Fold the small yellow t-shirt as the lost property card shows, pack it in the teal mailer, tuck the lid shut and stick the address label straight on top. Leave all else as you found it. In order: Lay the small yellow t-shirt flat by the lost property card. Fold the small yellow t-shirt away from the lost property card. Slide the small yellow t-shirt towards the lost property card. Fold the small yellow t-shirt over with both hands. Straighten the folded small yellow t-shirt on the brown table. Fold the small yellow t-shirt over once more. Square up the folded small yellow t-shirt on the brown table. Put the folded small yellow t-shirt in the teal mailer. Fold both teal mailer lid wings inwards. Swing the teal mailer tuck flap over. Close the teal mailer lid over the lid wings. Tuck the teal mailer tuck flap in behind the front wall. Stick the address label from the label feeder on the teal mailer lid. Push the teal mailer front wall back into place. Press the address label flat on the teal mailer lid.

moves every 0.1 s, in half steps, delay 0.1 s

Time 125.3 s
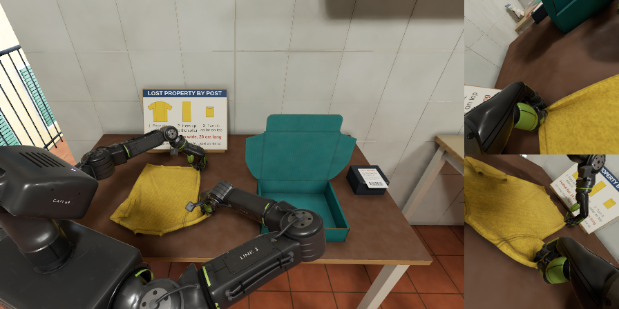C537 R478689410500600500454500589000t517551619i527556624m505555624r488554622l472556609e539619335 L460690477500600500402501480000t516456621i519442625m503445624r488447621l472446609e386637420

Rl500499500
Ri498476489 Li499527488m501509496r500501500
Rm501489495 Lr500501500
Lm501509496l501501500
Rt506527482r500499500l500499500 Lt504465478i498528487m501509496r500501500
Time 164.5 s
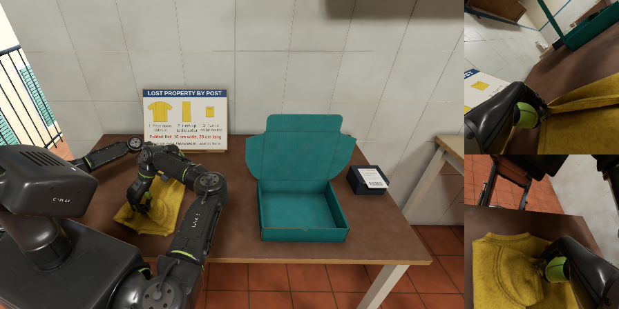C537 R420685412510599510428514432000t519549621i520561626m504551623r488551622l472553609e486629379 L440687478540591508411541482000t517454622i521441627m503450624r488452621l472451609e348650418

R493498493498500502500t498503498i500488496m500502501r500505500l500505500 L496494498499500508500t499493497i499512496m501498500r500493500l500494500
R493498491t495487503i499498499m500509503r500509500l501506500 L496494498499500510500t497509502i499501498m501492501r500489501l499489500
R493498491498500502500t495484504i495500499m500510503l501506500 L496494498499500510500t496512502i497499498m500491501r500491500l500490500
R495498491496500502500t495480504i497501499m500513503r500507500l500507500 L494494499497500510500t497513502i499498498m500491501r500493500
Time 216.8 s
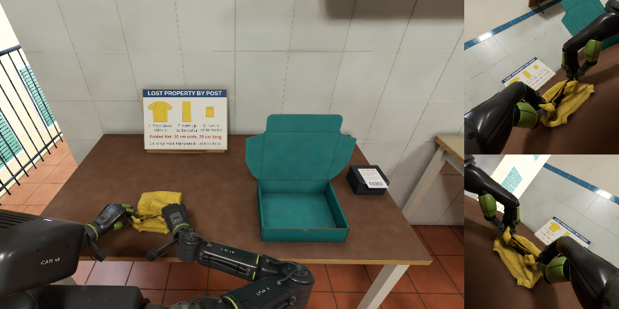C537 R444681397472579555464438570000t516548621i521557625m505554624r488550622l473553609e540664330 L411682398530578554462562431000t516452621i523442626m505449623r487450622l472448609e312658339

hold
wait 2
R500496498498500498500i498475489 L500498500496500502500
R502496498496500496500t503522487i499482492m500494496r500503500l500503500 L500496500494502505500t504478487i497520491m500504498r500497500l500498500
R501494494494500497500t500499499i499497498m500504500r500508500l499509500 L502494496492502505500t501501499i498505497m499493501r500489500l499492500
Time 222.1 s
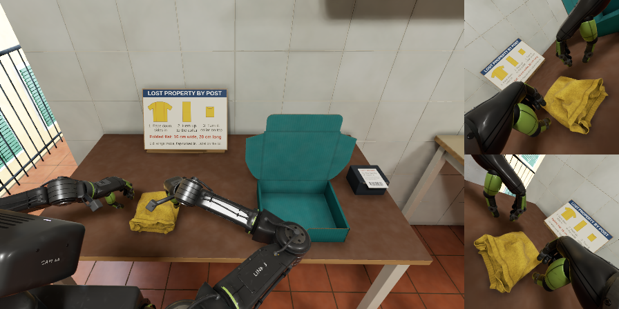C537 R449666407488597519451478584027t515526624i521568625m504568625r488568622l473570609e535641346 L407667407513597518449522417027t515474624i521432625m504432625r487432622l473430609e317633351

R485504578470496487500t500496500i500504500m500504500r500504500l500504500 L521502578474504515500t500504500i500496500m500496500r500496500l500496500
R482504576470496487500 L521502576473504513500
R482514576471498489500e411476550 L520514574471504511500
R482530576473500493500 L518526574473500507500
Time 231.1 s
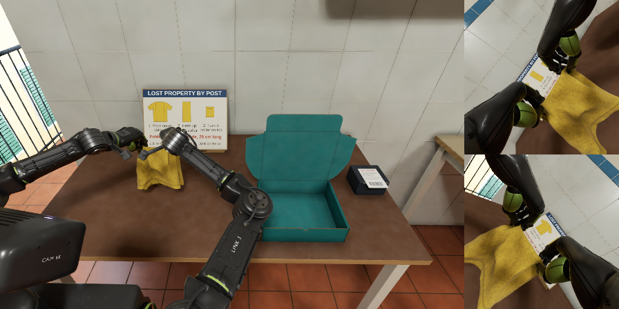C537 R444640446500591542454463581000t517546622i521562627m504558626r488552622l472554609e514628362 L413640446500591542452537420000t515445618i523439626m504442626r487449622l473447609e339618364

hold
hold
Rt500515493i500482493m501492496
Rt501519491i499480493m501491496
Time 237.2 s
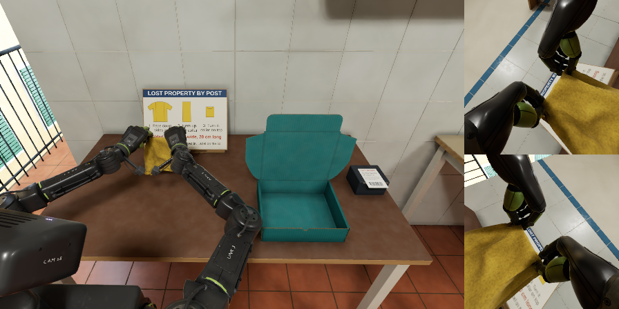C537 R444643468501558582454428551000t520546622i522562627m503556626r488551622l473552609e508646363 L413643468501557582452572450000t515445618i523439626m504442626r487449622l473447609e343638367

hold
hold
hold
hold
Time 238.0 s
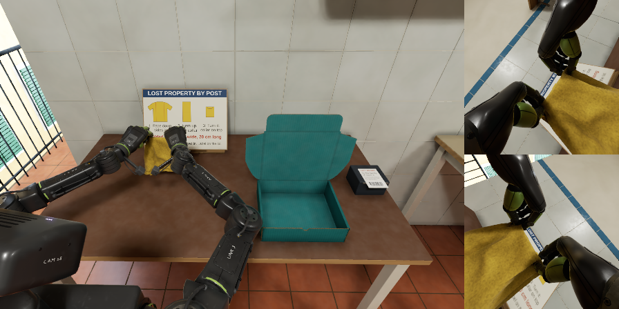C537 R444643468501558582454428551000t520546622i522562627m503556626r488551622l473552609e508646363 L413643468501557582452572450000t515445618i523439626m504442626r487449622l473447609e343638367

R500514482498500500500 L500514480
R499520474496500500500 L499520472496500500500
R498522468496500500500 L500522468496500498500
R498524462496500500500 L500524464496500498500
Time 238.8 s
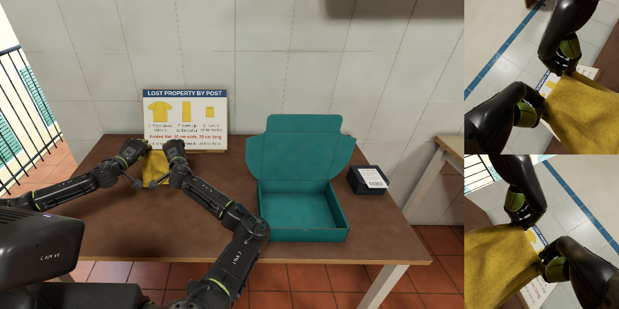C537 R443651457501561579453430555000t520546622i522562627m503556626r488551622l473552609e514651358 L413651457501562579453569446000t514446618i523439626m504442626r487449622l473447609e337641363

R499516452496500500500 L499516452496500500500e481512488
R499514452496500500500 L499514452496500500500e481508488
R499514452496500500500 L499514452496500500500
R501514452496500498500r500499500 L499516452496500500500
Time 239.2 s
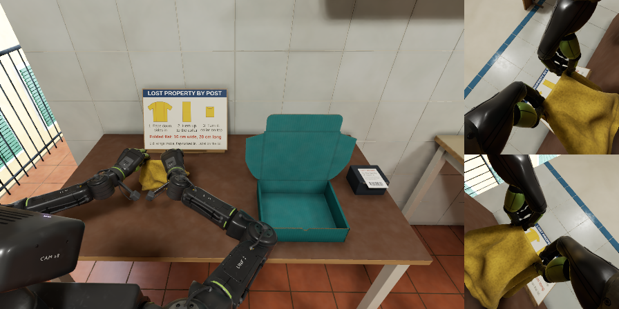C537 R443656446501564577454432557000t520546622i521562627m504556626r488551622l473552609e518654355 L413655447501564577453568444000t514446618i523439626m504442626r487449622l473447609e333644361

R501514452496500498500 L499514452496500500500
R499512456496500500500 L499512456496500500500
R500508462 L500510462
R499506470498500500500 L499506470498500500500
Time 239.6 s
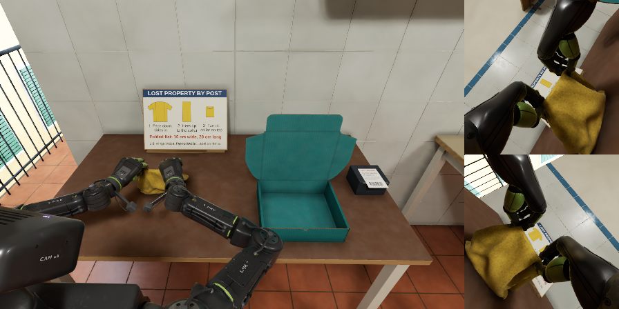C537 R443659436501566575454434559000t520546622i521562627m504556626r488550622l473552609e522657352 L413659436501566575452566442000t514446618i523439626m504442626r487449622l473447609e329646358

R500504478 L500504478
R501502488 L501500488498500500500
hold
hold
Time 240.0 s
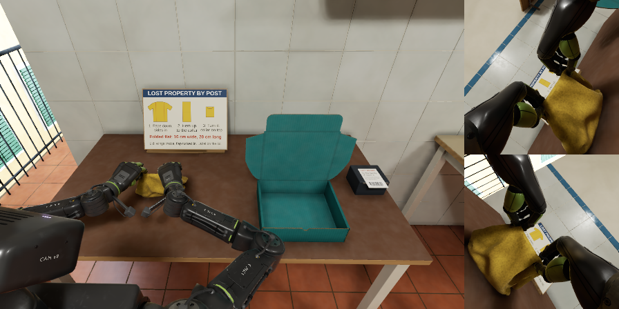C537 R443660432501566575454434559000t520546622i521562627m504556626r488550622l473552609e523658350 L413660432501567574452566441000t514446618i523439626m504442626r487449622l473447609e328647357

L500498498
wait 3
R499502490 L499502490
R498508480 L498508480
R499512472498502500500 L499514472e493510493
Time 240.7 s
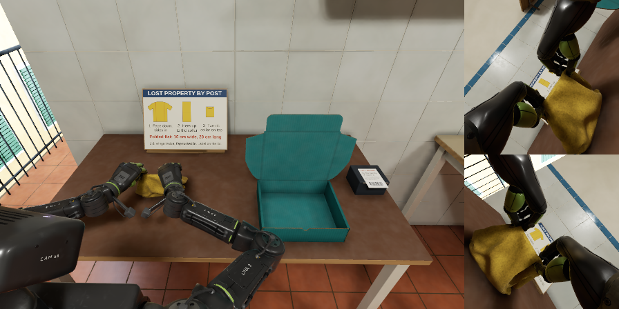C537 R443661431501567575454434559000t520546622i521562627m504556626r488550622l473552609e523658350 L413661431501567574452565441000t514446618i523439626m504442626r487449622l473447609e328647357

R500516468 L498518468e493510493
R500522464 L498522466e493514491
R500524464 L498524464e493518489
R500524464 L500526464e493518489
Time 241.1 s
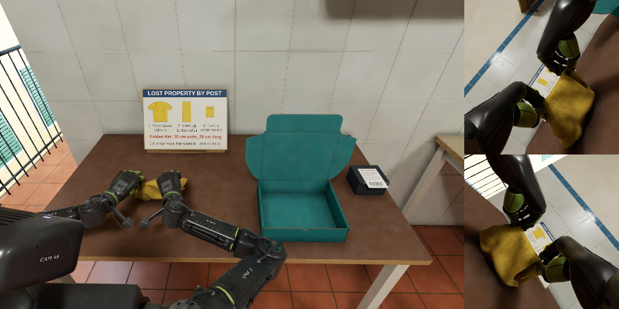C537 R443665424501567574454434560000t520546622i521562627m504556626r488550622l473552609e525662347 L413665424501567574452566441000t515446618i523439626m504442626r487449622l473447609e326650355

R500526464 L500528462e493518489
R500526464498500500500 L498528464498500500500
R498528464496500500500e509510487 L498528466
R498528466496500498500 L498528468496500500500
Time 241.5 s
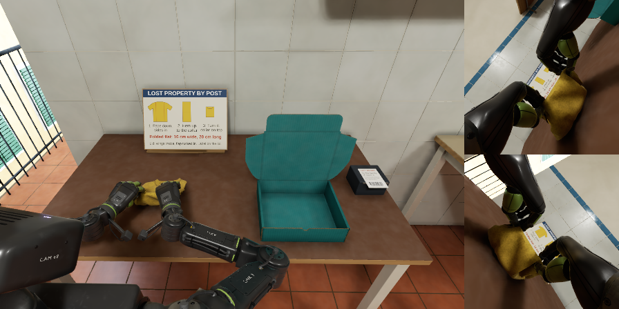C537 R443671416501568573454435561000t520546622i521562627m504556626r488550622l473552609e526666344 L413672417501568574452565441000t515446618i523439626m504442626r487449622l473447609e325654353

R500530468496500498500 L500530466
R500530468494500501500 L500530466496500500500
R500528468494500501500 L500530468494500501500
R499526472492500499500 L499526474492500501500
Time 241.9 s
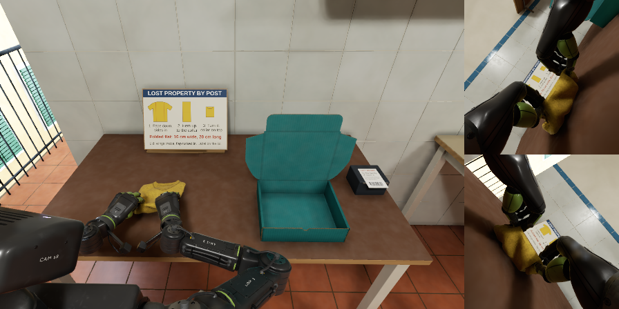C537 R443677410501570571454437563000t520546622i521562627m504556626r488550622l473552609e527668341 L413678411501569572452564439000t514446618i523439626m504442626r487449622l473447609e324658350

R499524476492500499500 L499522476492498501500
R498518480494500501500 L498518480492498501500
R500512486494500501500 L500514486494500499500
R499506492 L499506492
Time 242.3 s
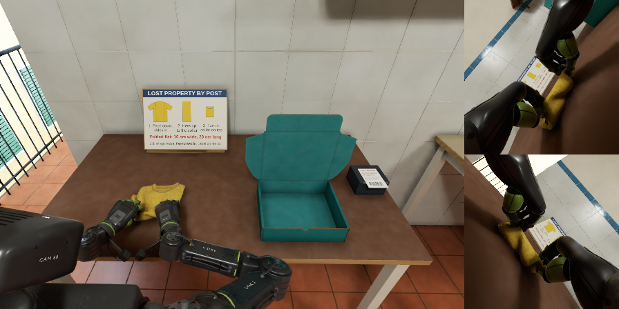C537 R443683405501574568454440566000t520546622i521562627m504556626r488550622l473552609e528670338 L413683405500573568452560436000t514446618i523439626m504442626r487449622l473447609e324661349

Le498494502
R500498498
hold
hold
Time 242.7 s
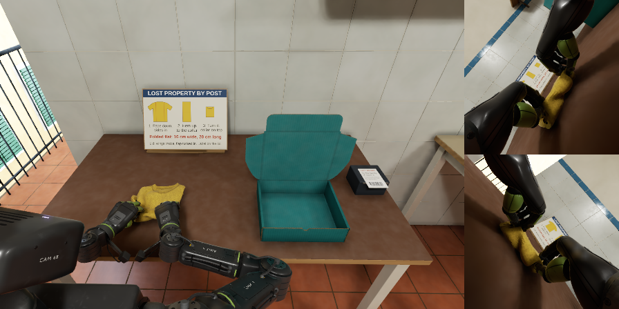C537 R443684404501575566454442567000t520546622i521562627m504556626r488550622l473552609e528671338 L413684405501574567453559435000t514446618i523439626m504442626r487449622l473447609e324660349

hold
hold
hold
L500496500
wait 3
R500500496 L499500494
R501500492498500500500 L499500490498500500500
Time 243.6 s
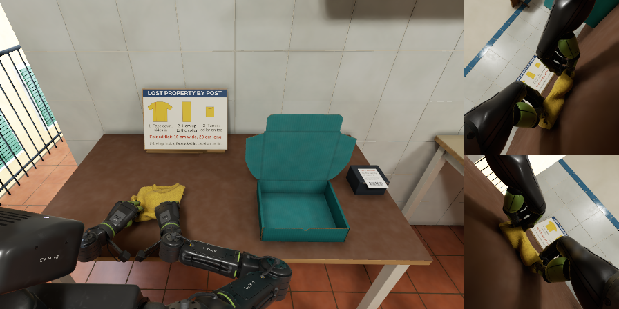C537 R443684404501575566454442567000t520546622i521562627m504556626r488550622l473552609e528671338 L413684405501574567453559435000t514446618i523439626m504442626r487449622l473447609e324660349

R501502488496500500500 L498502486494500501500
R500502486496500500500 L500500486494500501500
R500502484494500501500 L500502484494500501500
R500502484494500499500 L500502484494502501500
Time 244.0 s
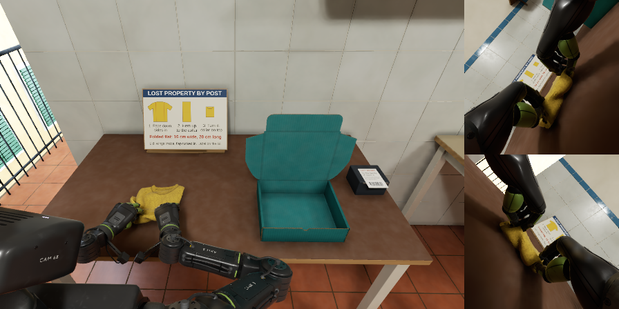C537 R443684403501576565454443568000t520546622i521562627m504556626r488550622l473552609e528671338 L413685403501576565453557433000t514446618i523439626m504442626r487449622l473447609e324660349

R501500488496500498500 L499502488
R501500492 L499500492496500500500
R502500496498500500500 L499500494
hold
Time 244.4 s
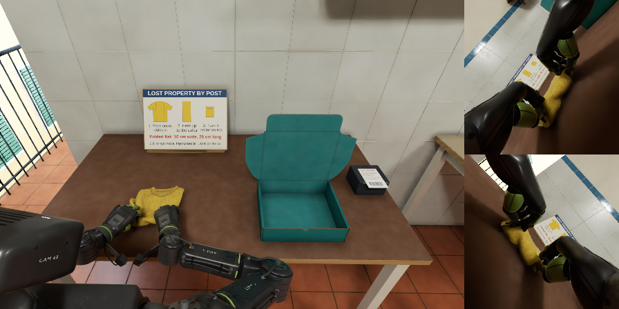C537 R443685400501578562454445570000t520546622i521562627m504556626r488550622l473552609e528671337 L413686400501579562452555431000t514446618i523439626m504442626r487449622l473447609e323660349

hold
hold
hold
R500496498494500501500 L498496498494500501500
R500494498488500501500t497508496i500486495m500496497r500503500l499502500e502482514 L498496498488500501500t504486491i497521491m500510495r500497500l499497500
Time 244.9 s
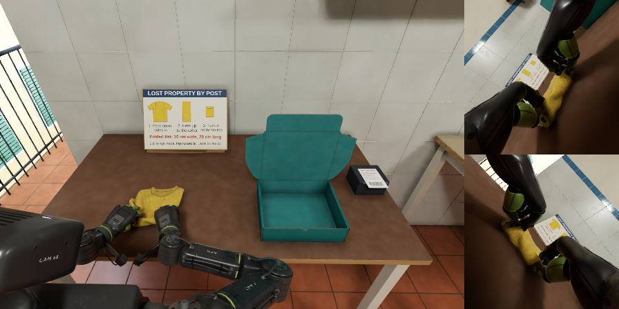C537 R443686400501579561454446571000t520546622i521562627m504556626r488550622l473552609e529671337 L413686400501579561452554431000t514446618i523439626m504442626r487449622l473447609e324660349

R500494496482500502500t496493500i500496497m500505499r500511500l498510500 L498496496482500500500t502508502i497507497m500500498r500492500l499491500
R501496492480500500500t495484502i500503499m500509500r500515500l500513500 L499496492480500500500t501524506i498497499m500493499r500487500l500490500
R501496488484500500500t495483502i500505499m501510500l500509500 L499494490486500500500t501527506i497495499m501492499l500492500
R500496486492500501500t497486502i500506500r500507500l500507500 L498496486492500501500t501526505m500492500r500492500l500492500
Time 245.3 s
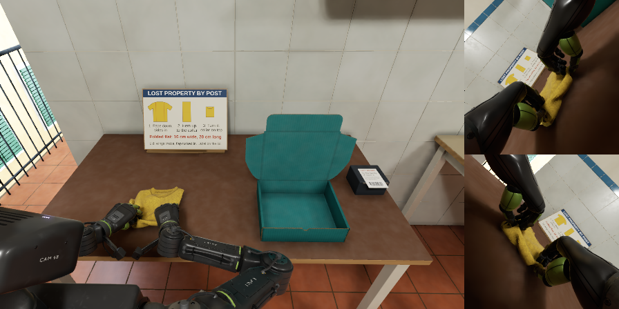C537 R443685398501586551454455577011t516536624i521561625m504562625r488561622l472562610e529667340 L412685399501586550452544424005t515458621i521439625m504439625r487440622l472439609e323657350

R502498486494500501500t499495501m500502500l500504500 L496498486494500501500t500511502m500497501
R502498486i500501500 L496498486496500500500t500501501
R502496486496498500500 L498496484494500501500
R504496485494500499500t501501499 L498494484494500501500m500501500
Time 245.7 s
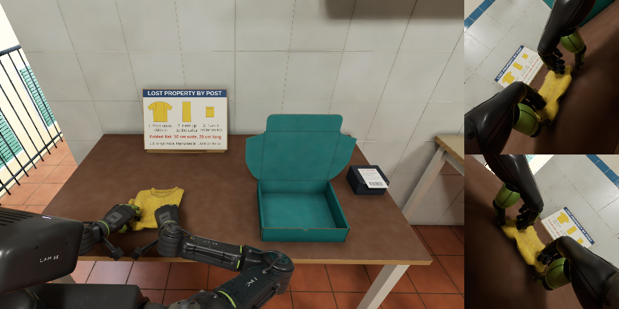C537 R443685396500588547454458579024t514527625i521566625m504566625r488566622l472567610e529666340 L412685396500588547452541423026t515475625i521434625m504434625r487434622l472432609e323656350

R505494487492500499500 L497494488494500499500
R501492490492500501500 L495494491494500499500
R501490492 L495492492494500501500e496484504
R501490494496500500500 L495488494496500500500
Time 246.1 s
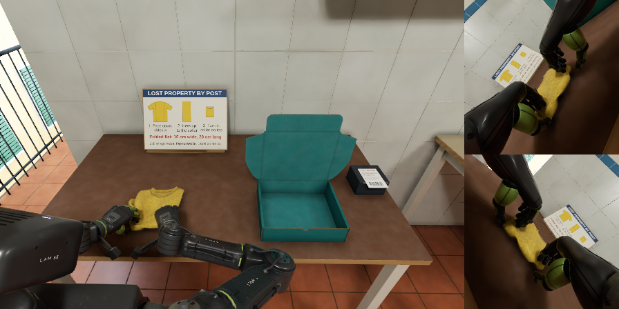C537 R444684393500591542454463581022t515528624i521566625m504565625r488566622l472568609e530665341 L411684394501591542452537421023t515472625i521434625m504435625r487434622l472432609e322655350

R504488496496500500500 L498486496496500500500
R504486498496500500500 L498486496496500500500
R504484498496500500500 L498486498496500500500
R504484498 L496486498
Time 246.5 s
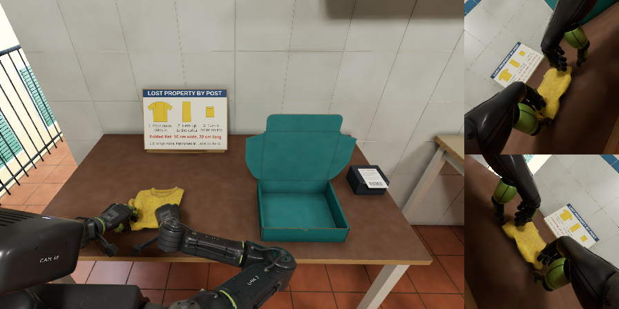C537 R445682392500592539454465582022t515528624i521566625m504565625r488566622l472568609e530664341 L410682393500592539452535420023t515472625i521434625m504435625r487434622l472432609e322652351

R502488498498500500500 L498488498498500500500
R502492498 L500490498
R500494500 L500494498498500500500
hold
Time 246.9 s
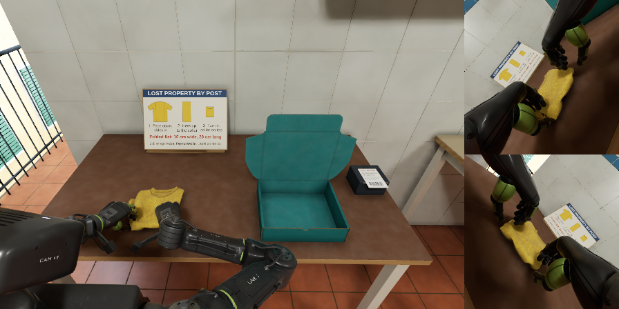C537 R445680392500592538454466582022t515528624i521566625m504565625r488566622l472568609e530662342 L410680393500592538452534419023t515472625i521434625m504435625r487434622l472432609e321651351

R500498498
hold
R502496498498500498500 L498496500
R508492503496498498500 L492490503498502500500
R517484510496496498500 L485484510496504500500
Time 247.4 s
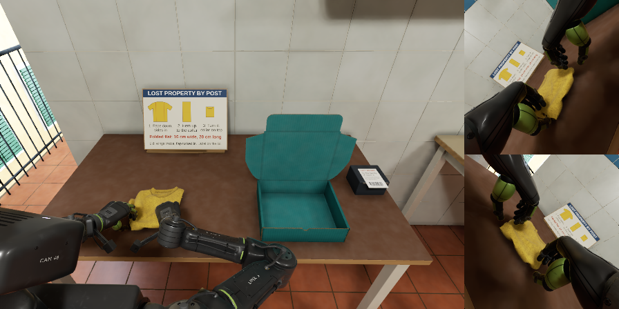C537 R445680392500593538454467583022t515528624i521566625m504565625r488566622l472568609e530662342 L410680393500593538452533419023t515472625i521434625m504435625r487434622l472432609e321650351

R528476515492494499500 L474476517492506501500
R534470520490492497500 L466470520488506503500
R539466522488492497500 L462464522488508503500
R539466522488492497500e527454491 L462466522488508501500
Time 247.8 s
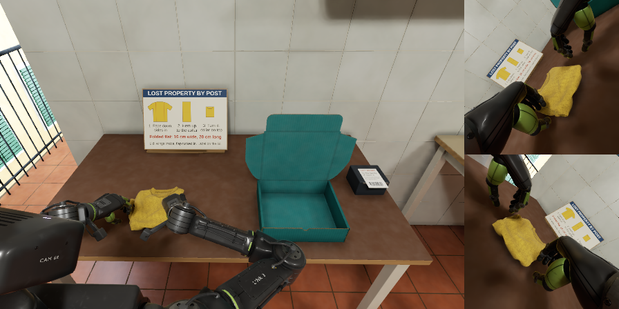C537 R452675396500595531450473582022t515528624i521566625m504565625r488566622l472568609e535656341 L404675397500595531448526419023t515472625i521434625m504435625r487434622l472432609e316645348

R539464522488492497500 L460466525488508501500
R536466520488492497500 L464466522488508501500
R530474517492494499500 L472472517492506501500
R519482510494496501500 L481482510494504501500
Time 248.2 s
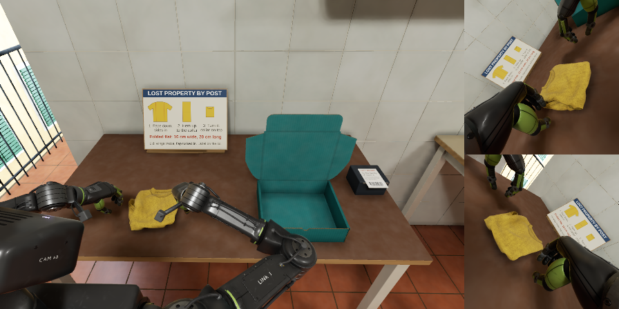C537 R460668401501598522444482581022t515528624i521566625m504565625r488566622l472568609e539647340 L396668402501597523443519420023t515472625i521434625m504435625r487434622l472432609e311638344

R510490503 L491490505
hold
hold
hold
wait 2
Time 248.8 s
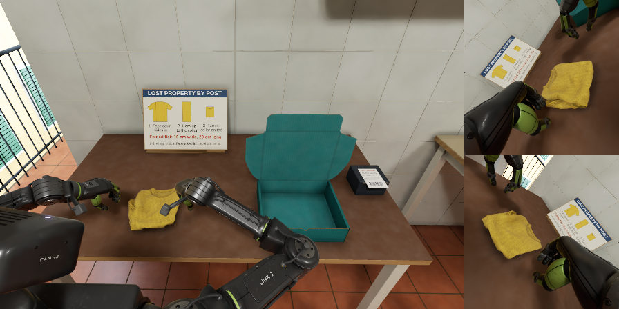C537 R462667402500598520444483581022t515528624i521566625m504565625r488566622l472568609e540646339 L394667403501598521442517421023t515472625i521434625m504435625r487434622l472432609e310636344

L502500496
hold
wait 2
B504500500
B514500501
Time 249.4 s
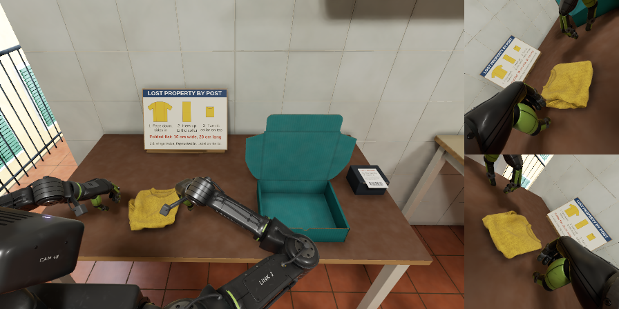C537 R462667402500598520444483581022t515528624i521566625m504565625r488566622l472568609e540646339 L394667403501598521442517421023t515472625i521434625m504435625r487434622l472432609e310636344

B528500501
B540501502
B547501502
R499502506 B548501502
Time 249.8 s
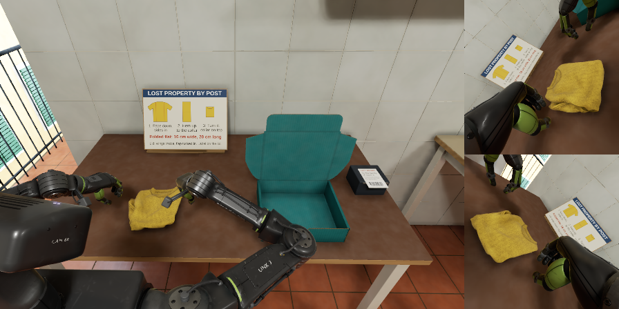C537 R461666411500598521443483581022t515528624i521566625m504565625r488566622l472568609e540646350 L394666412500598521442518420023t515472625i521434625m504435625r487434622l472432609e310636354

B543500502
B532500502
B517500501
hold
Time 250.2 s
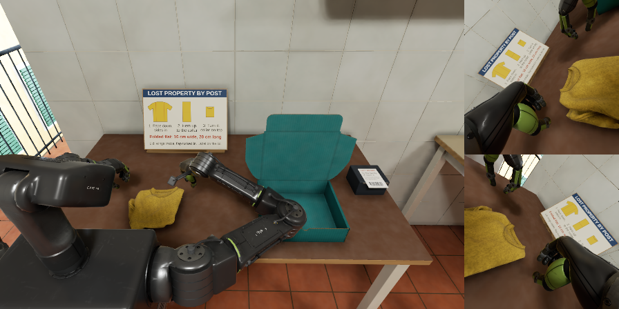C537 R460668432500598520443484580022t515528624i521566625m504565625r488566622l472568609e540646369 L393668432500598520442517420023t515472625i521434625m504435625r487434622l472432609e310636371

hold
hold
hold
hold
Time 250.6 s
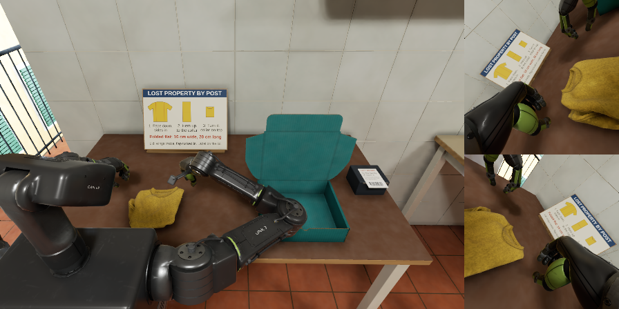C537 R461666431500598521443483580022t515528624i521566625m504565625r488566622l472568609e540646370 L393666431500598521442518420023t515472625i521434625m504435625r487434622l472432609e309636372

hold
hold
hold
hold
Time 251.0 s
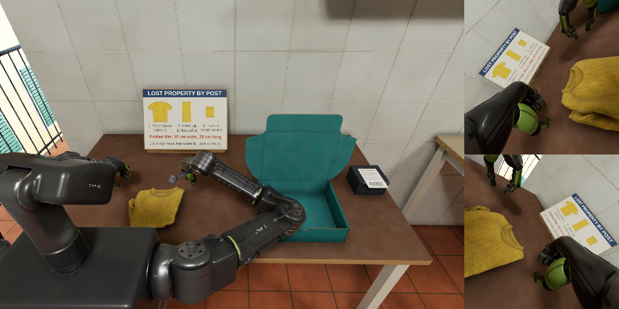C537 R460667432500598520443483580022t515528624i521566625m504565625r488566622l472568609e540646370 L393667432500598521442517420023t515472625i521434625m504435625r487434622l472432609e310636372

hold
R489500493498498500500 L513500494498502500500
R477502489494498501500 L527502489494504499500
R466506484492496503500 L536504484492506499500
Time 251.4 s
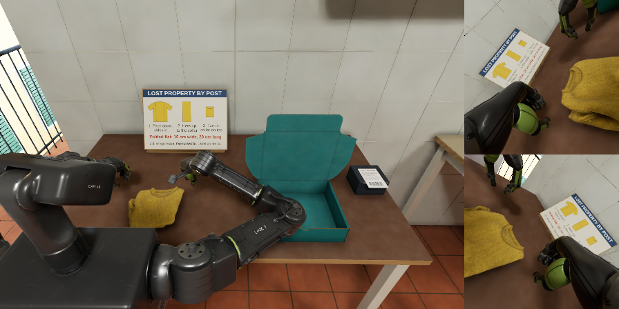C537 R460667431500598520442484580022t515528624i521566625m504565625r488566622l472568609e540646370 L394667432501598520442517420023t515472625i521434625m504435625r487434622l472432609e310636373

R462510482490494503500 L542508481490506499500
R460516480490494501500 L544516481490506497500
R460520480488494501500 L544522481488508497500
R462524480488494503500 L540524481488508497500
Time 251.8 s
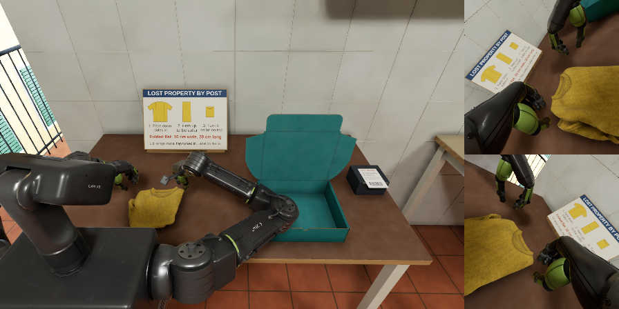C537 R452670428498599513440488579022t515528624i521566625m504565625r488566622l472568609e535647375 L403670428503599513439512422023t515472625i521434625m504435625r487434622l472432609e315638378

R464528484488494503500 L538528484488508499500
R466536484492496501500 L534536484492504501500
R468542485494500499500 L530540485494502503500
R479540488496500496500 L521540488
